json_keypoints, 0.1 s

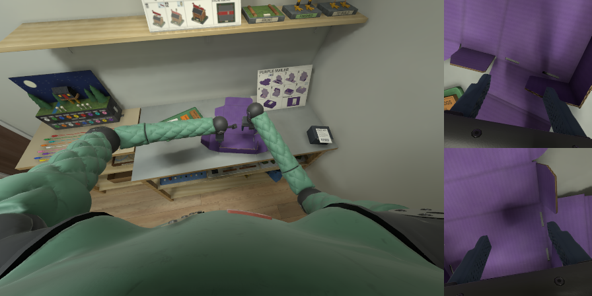R 729 -203 117, 21 -4 -98, -7 -100 2, 77. L 692 -12 104, 35 -2 -94, -93 7 -35, 72. Base. Camera 130 -3 888, 51 -2 -86, -3 -100 0
{"right": {"points": [704.0, -198.7, 234.5, 732.3, -154.6, 116.1, 725.1, -251.4, 118.1]}, "left": {"points": [649.4, -9.0, 216.3, 649.0, -8.8, 87.9, 734.5, -14.8, 120.3]}, "base": [0.0, 0.0, 0.000]}

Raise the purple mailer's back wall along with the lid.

{"right": {"points": [731.5, -220.9, 230.4, 767.8, -190.8, 114.6, 762.5, -260.2, 115.9]}, "left": {"points": [646.1, -8.5, 206.3, 645.3, -8.7, 77.4, 733.1, -14.7, 111.4]}}
